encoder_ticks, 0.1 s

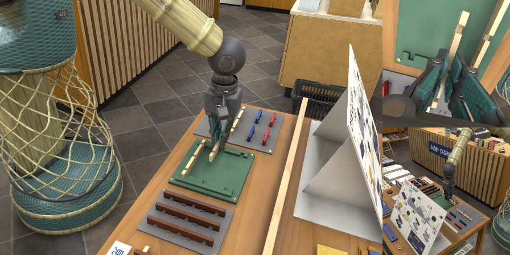R joints 121 19 19 77 -34 -51 108, 898 -279 59, 1 1 -100, -100 2 0, 7. Torso joints 598. Camera 1062 -937 575, -28 76 -58, 93 36 2
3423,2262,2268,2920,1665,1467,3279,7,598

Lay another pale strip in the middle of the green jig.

3420,2276,2265,2908,1659,1461,3264,0,598
